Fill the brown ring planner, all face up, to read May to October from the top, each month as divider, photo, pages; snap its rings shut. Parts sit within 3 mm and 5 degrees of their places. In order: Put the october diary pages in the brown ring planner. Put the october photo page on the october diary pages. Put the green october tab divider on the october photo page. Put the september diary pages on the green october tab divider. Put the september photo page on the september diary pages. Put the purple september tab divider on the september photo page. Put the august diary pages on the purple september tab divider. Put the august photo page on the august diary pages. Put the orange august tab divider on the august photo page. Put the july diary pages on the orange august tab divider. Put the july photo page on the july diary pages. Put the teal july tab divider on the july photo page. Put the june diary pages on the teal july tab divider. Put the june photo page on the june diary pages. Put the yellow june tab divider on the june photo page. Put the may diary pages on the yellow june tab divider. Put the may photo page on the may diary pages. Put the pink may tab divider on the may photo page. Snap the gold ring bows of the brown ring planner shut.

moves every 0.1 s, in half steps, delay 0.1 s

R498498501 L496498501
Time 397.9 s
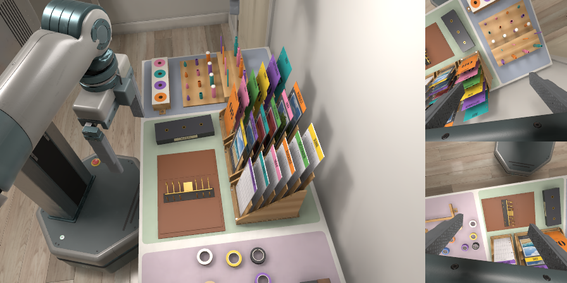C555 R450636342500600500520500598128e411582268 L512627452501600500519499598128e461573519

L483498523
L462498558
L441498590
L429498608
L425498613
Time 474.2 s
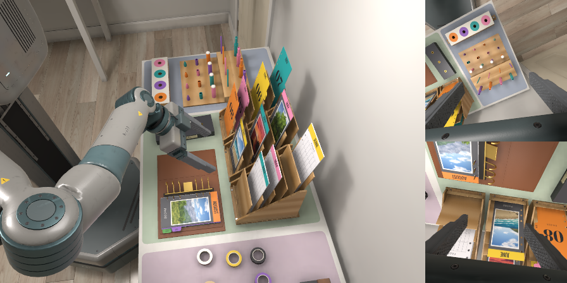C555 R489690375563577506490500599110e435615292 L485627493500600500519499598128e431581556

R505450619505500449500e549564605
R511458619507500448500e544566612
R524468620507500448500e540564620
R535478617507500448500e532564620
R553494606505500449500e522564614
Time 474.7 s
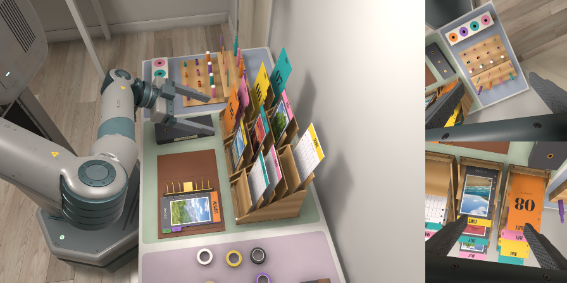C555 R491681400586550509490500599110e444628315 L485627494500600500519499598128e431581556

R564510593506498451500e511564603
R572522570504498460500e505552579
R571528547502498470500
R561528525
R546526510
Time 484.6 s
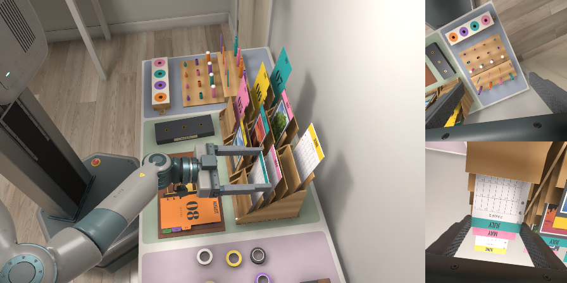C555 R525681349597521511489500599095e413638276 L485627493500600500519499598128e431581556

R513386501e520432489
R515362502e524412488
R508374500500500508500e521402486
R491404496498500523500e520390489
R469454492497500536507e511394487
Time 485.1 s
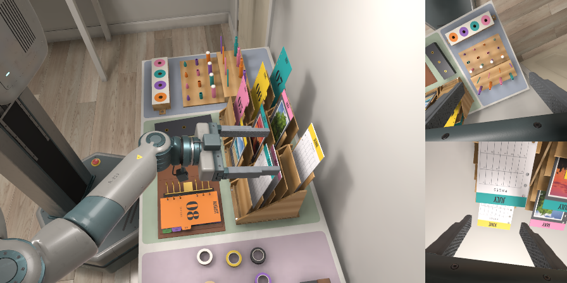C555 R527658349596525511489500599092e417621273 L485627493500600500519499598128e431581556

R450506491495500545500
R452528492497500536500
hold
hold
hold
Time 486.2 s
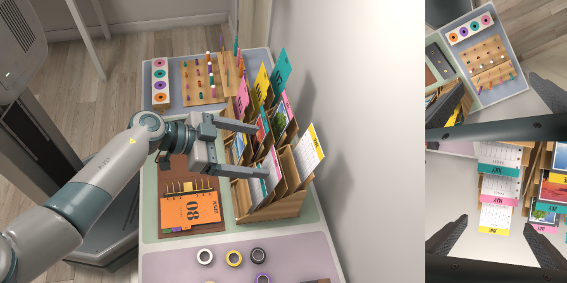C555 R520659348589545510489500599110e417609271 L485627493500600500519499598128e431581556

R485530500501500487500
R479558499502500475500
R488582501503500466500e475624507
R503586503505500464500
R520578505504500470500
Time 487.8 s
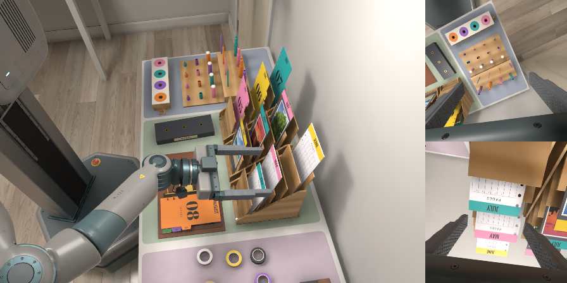C555 R524684347597524510489500599110e413637275 L485627493500600500519499598128e431581556

R494534493498500515500
R495530495497500513500
R495524497499500511500
R495516497500500508500
R496508499
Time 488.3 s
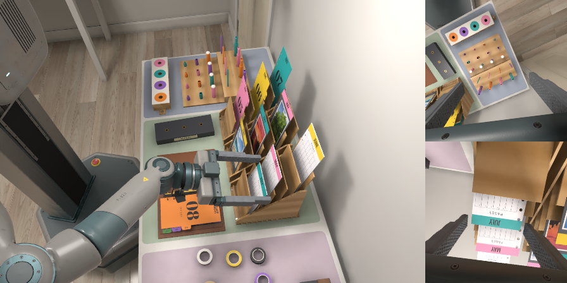C555 R524690346594532510489500599110e414636275 L485627493500600500519499598128e431581556

hold
hold
hold
R498498501500500500482
hold
hold
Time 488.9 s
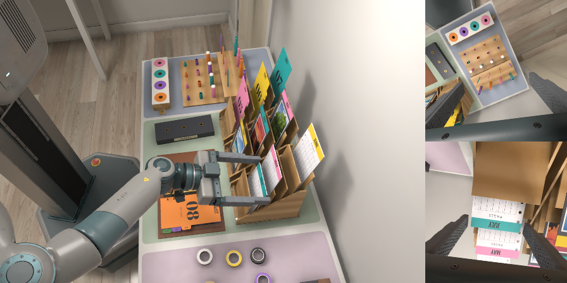C555 R524690346594533510489500599094e414636275 L485627493500600500519499598128e431581556

hold
R499492498
R504480499
R511462501e513474501
R515446502e519462501
R520424505500500500497e523446500
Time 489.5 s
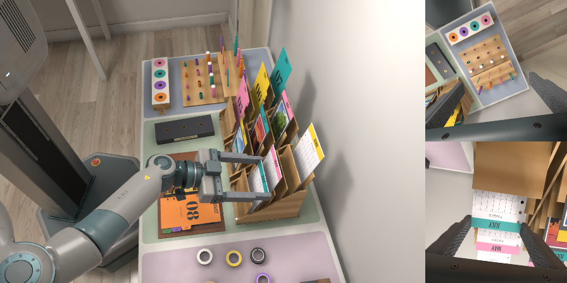C555 R525686346594533510489500599095e415633275 L485627493501600500519499598128e431581556

R526396505e527430499
R531374508e529416501
R534364510e530412504
R519378507498500507500e523404500
R490410501497500519500e514398496
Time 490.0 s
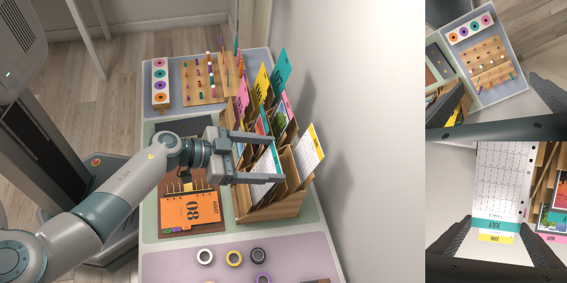C555 R532662348594534510490500599094e420616275 L485627493500600500519499598128e431581556

R457460495496500532500e501404489
R433514491497500542500e498422492
R423556491496500547500e499442496 Le505500497
R423578490494500549500e503454503 Le505498497
R427586488495500551500e509464510
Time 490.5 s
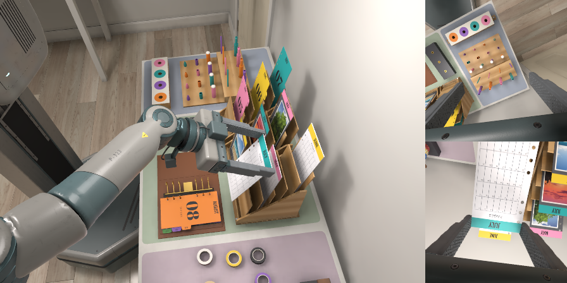C555 R520664347581558509490500599094e420601273 L485627493501600500519499598128e431581556

R429590490495500551500e514468515
R431590491495500551500
R432592493495500551500
R436592492494500549500
R438594492494500549500
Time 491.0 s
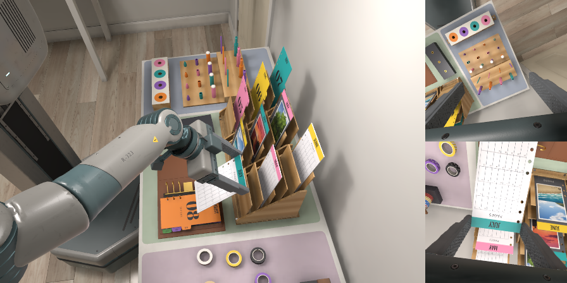C555 R506683345555583506490500599094e423596276 L485627493501600500519499598128e431581556

R440594493494500549500e538502542
R443594495495500551500e541512545
R449594495495500551500e541524547
R453596494495502551500e545538552
R459592494494502547500
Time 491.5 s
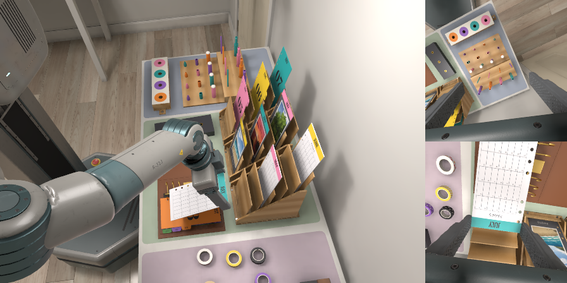C555 R496703344522597502490500599094e431599285 L485627494501600500519499598128e431581556

R465582495494500541500
R477564498496500532500
R483552498499500521500
R489534499
R493518498
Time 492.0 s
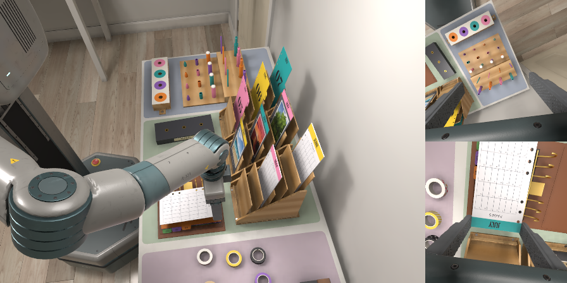C555 R491717344500600500490500600094e436608293 L485627494500600500519499598128e431581556

hold
hold
hold
R500500500499500502500
R500502500498500507500
R498502501499500511500
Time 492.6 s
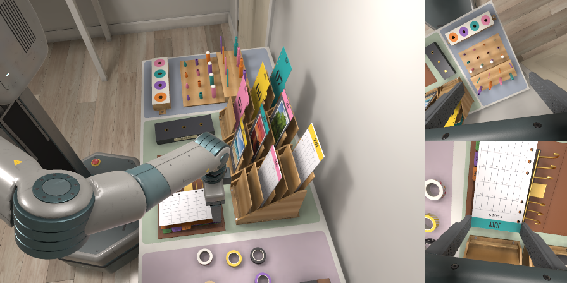C555 R491719344499600500490500600094e437609294 L485627494501600500519499598128e431581556

R498502499499502511500
R498504499
R498508499
R498512499
R497516497
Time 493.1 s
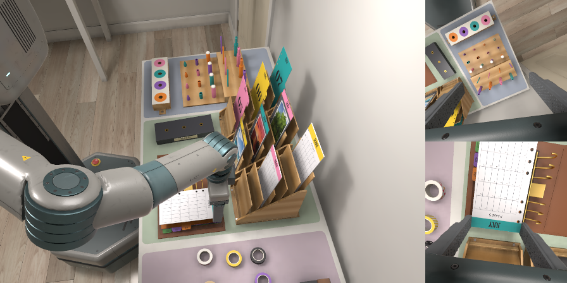C555 R491720344494600499491500600094e438611296 L485627494500600500519499598128e431581556

R497518497
R498520499
R498518499
R498516499
R498510499
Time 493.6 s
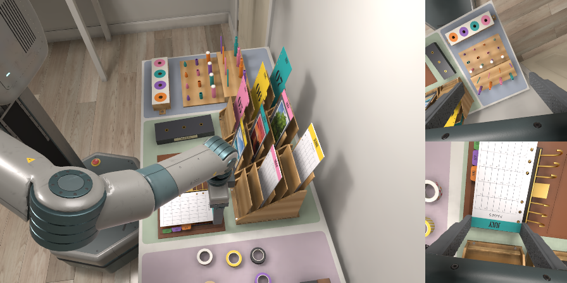C555 R491724344494600499491500600094e438614297 L485627493500600500519499598128e431581556

hold
R498502499
hold
hold
R498502499500500500516
hold
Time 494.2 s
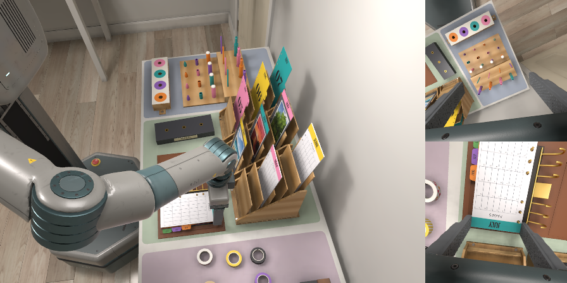C555 R491725344494600499491500600106e438614297 L485627494501600500519499598128e431581556

hold
hold
R500480500500500492500e501482496
R503452503502498477500e488458472
R506424509503498464500e475436453
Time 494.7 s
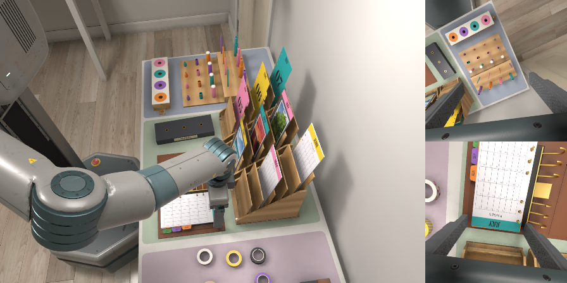C555 R491723344498600499491501600110e438612295 L485627494500600500519499598128e431582556

R508408516505500455500e470432448
R506404523507500455500
R506406531506500453500
R508406537506498453500
R509408543506498453500
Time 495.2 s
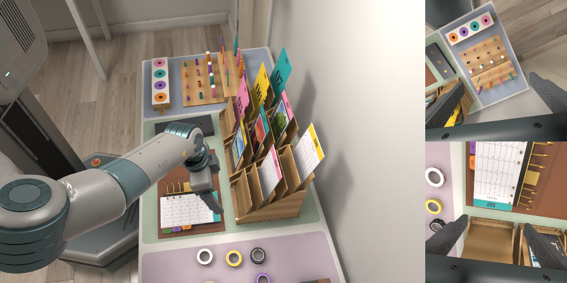C555 R493704349530595502491501600110e431600285 L485627494500600500519500598128e430581556

R510410547506500453500
R511412551506500453500e491498490
R514414554506500453500
R517416557506498453500
R521418563506498453500
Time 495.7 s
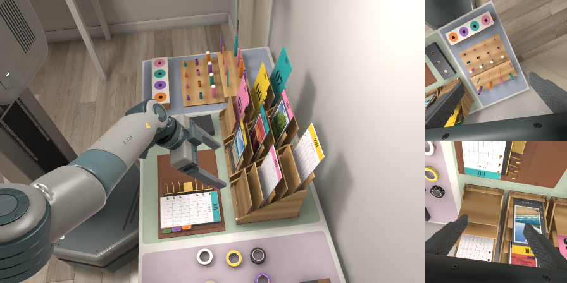C555 R496686359560580506490500600110e428599282 L485627493500600500519499598128e431581556

R526424566506500453500
R533430570506500453500e528538534
R541440570506500453500e532544543
R553450569506500451500e537548552
R564466564506500451500
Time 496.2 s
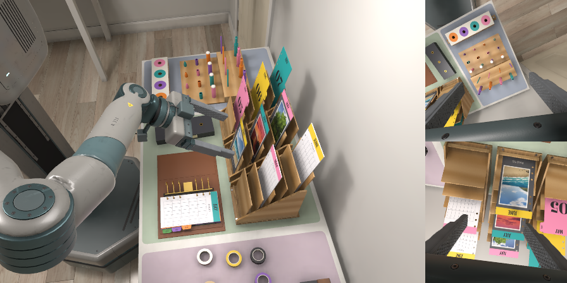C555 R504673374583556509490500599110e434607289 L485627494500600500519499598128e431581556

R573482557506500451500
R581496547506498451500
R578508535505498455500e515578548
R571518525503498464500
R560522515502500477500
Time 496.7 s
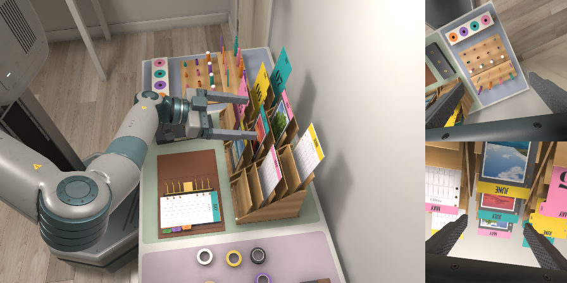C555 R521672384596526510489500599110e438622300 L485627493501600500519499598128e431581556

R548524508501500487500
R532518504
R516508500
hold
hold
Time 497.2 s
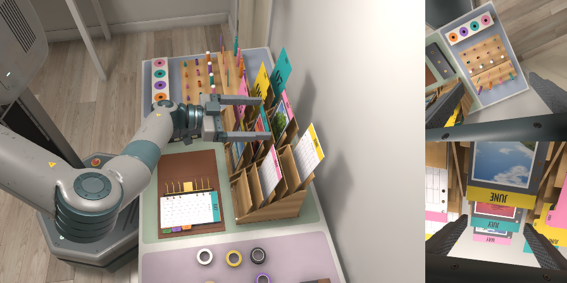C555 R528675385597521510489500599110e439627303 L485627494500600500519499598128e431581556

hold
R499498498
R501498498
hold
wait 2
R497498497500500500482
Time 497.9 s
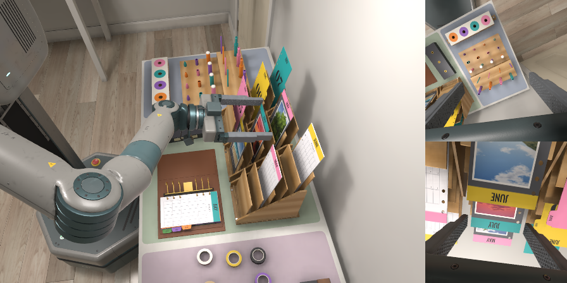C555 R528675385597521511489500599110e439627303 L485627494500600500519499598128e431581556

hold
hold
R498498499
R498490499
R504452499e508466500
R513406501e513432494
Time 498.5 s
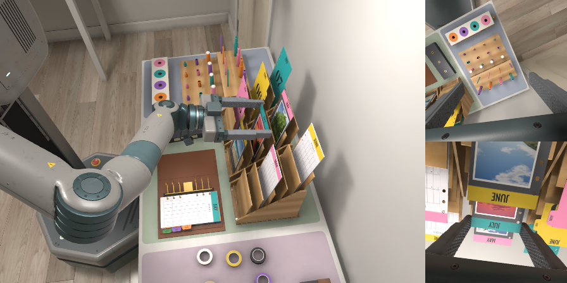C555 R528674385597521510489500599094e439626303 L485627493500600500519499598128e431581556

R519370501500500500497e514408492
R519358501501500502500e513396493
R515362496498500515500e508374492
R507374488496500530500e499354488
R486402464495500543500e483354474
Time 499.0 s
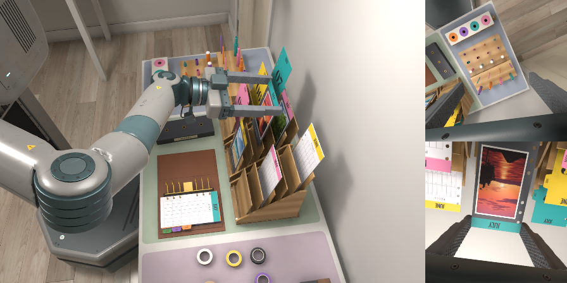C555 R532647384596527510490500599094e441603301 L485627494500600500519499598128e431582556

R462440442496500549500e466374457
R440498423496500549500e457412445
R430548417496500549500e457448445
R427588420494500549500e462474452
R429604426494500549500e472492464
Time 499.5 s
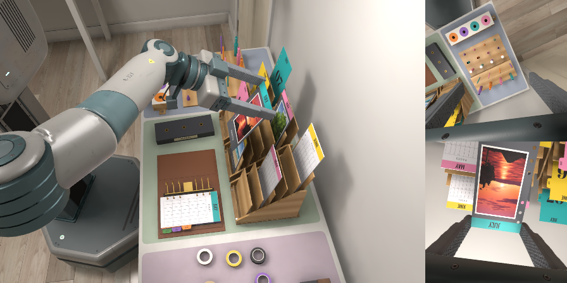C555 R522647371581558509489500599094e433584290 L484627493501600500519499598128e431581556

R431612434494500549500e478498471
R432614437494502549500e484502477
R435616441494502549500e493510487
R437618442495500551500e498516494
R438620444495500551500e504524499
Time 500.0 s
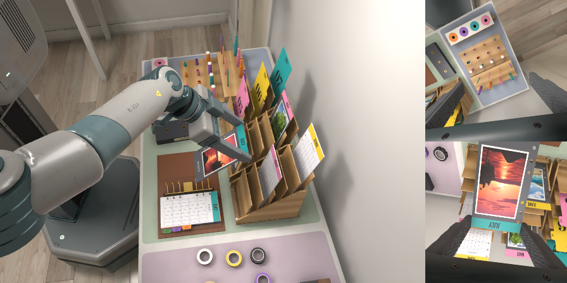C555 R509671358556583506490500599094e430585285 L485627494501600500519500598128e431581556

R439622448496500549500e510534506
R440622452494500549500
R443622455494500549500
R447624458494500549500
R451622463496502547500
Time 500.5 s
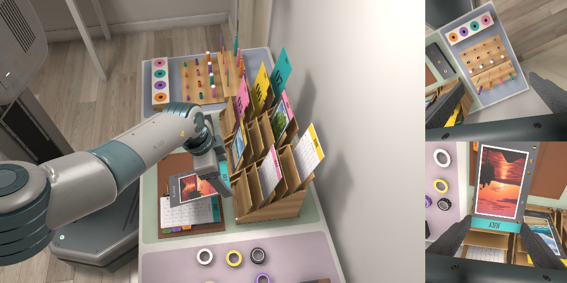C555 R497697348523597502490500599094e432594287 L485627494501600500519499598128e431581556

R459612471495502543500e532568541
R468596480495500536500e530560544
R478574489498500523500
R486554493
R493530496
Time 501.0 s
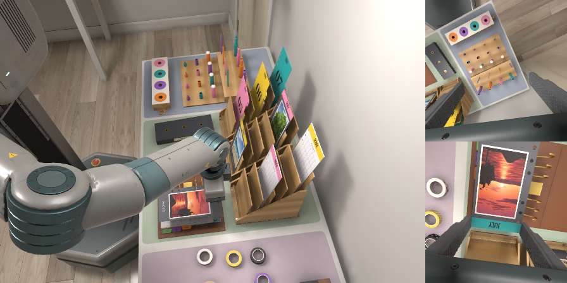C555 R491717344500600500490500600094e437606293 L485627494500600500519499598128e430581556

hold
hold
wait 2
R499502498501498498500
R499506498505498495500
R498510499
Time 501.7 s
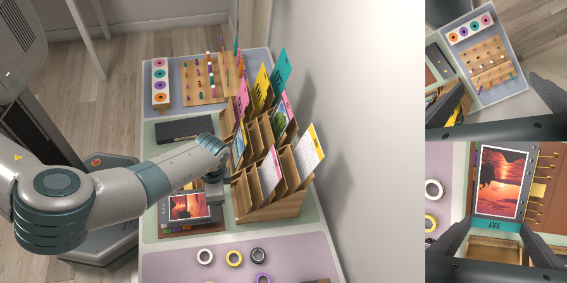C555 R491719344501600500490500599094e436607293 L485627494500600500519500598128e431581556

R498510499
R498512501
R498516501
R498522501
R498524499
